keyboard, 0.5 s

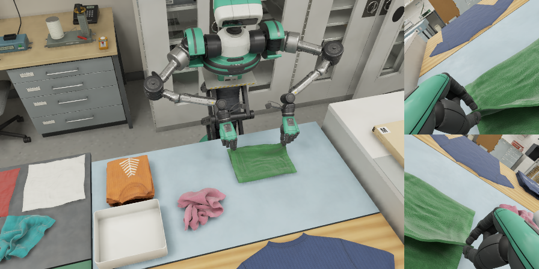R 144 1197 1088, 14 99 -7, 18 -10 -98, 0, tips 16 38 123, 16 55 124, 7 45 62, -10 43 56, -22 42 51. L 392 1198 1116, -10 99 -12, -19 10 98, 0, tips 16 -37 124, 17 -54 124, 7 -45 63, -10 -43 56, -22 -42 51. Base. Camera 2077, 0 71 70, 100 1 0

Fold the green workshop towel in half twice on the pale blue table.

R> a5 f30 w27 L> a4 f30 w25
